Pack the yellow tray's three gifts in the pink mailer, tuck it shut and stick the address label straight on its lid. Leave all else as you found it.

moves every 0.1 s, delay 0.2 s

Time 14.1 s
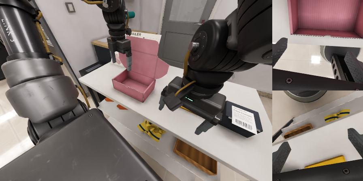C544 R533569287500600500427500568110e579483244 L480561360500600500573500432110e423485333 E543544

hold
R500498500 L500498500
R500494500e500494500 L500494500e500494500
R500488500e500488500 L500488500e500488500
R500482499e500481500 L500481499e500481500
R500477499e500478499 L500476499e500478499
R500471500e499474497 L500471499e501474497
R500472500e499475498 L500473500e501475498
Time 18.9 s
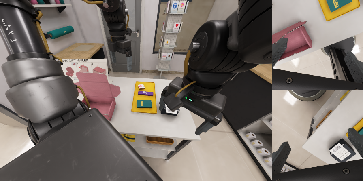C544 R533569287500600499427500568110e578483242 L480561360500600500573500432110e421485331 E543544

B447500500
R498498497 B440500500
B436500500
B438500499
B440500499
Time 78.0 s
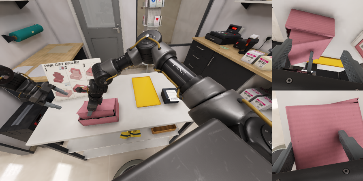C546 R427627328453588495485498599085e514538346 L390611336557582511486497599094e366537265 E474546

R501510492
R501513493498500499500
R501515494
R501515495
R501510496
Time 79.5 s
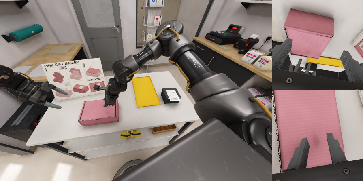C546 R453623343446583517480468593035e539531353 L390612336557582511486497599094e366537265 E474546

R551497536518496504500e572521506
R552497537518496504500e578530502
R552496537518496504500e582530494
R552495537518496504500e580529486
R552496535518496504500e579530478
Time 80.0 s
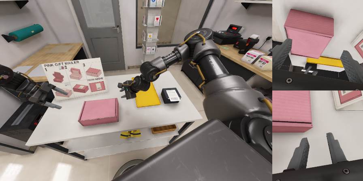C546 R479621361439570536477441577035e575541354 L390612336557582511486497599094e366537265 E474546

R551495535518496505500e574529472
R552495536518496505500
R552495536518496505500
R549495534518496504500
R533496522512497503500
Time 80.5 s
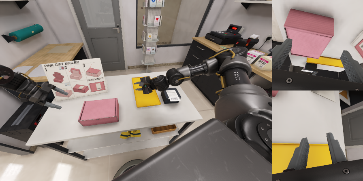C546 R504618379431553550478419555035e610554340 L390612336557582511486497599094e366537265 E474546

R513498509
hold
hold
hold
hold
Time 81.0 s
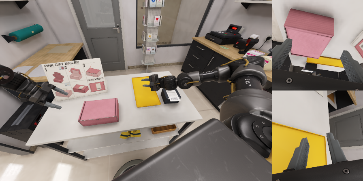C546 R512618385429545554479413546035e618557335 L390612336557582511486497599094e366537265 E474546

B499500499
B493500491
B483500475
R503499498501500500500 L502498499 B471501458
L505496498 B461502444
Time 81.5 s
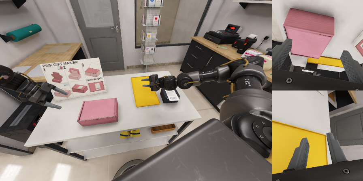C546 R513618384429546553479414546035e619557333 L391612336557581511486497599094e367537264 E474546

L506496498 B455503436
R503498497 B453503434
R500499499500501500500 B454503438
B459502445
R497499500 B468501456
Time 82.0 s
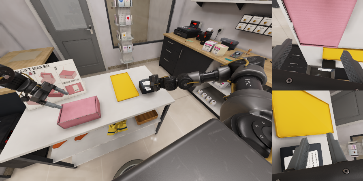C546 R513618385429545554479413545035e617557334 L390611336556582511486497599094e365537265 E474546

B480501472
R496502502 L497502502
L496503502
R495502503 L495503501
hold
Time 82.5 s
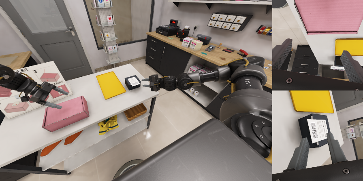C546 R512618385429545554480413545035e617557335 L390611336556582511486497599094e365537265 E474546

R502498498500499500500
hold
hold
hold
hold
